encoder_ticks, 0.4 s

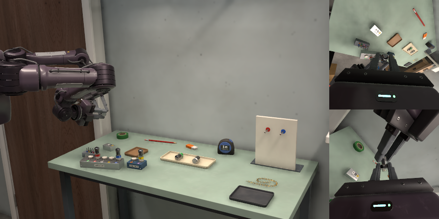R joints 84 38 -111 115 -56 -89 -80, 567 -167 1024, 93 -24 -26, 13 -45 88, 20. L joints 93 -16 -104 24 -69 42 -6, 590 -149 1032, -14 -50 -85, 60 -73 33, 26. Torso joints 783. Camera -727 -1313 1489, 82 51 -26, 52 -85 -5
3009,2483,789,3357,1415,1035,1136,20,3107,1867,867,2325,1261,2527,1978,26,783

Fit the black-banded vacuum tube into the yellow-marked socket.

3011,2483,787,3357,1415,1036,1137,0,3107,1869,873,2330,1258,2520,1977,0,783
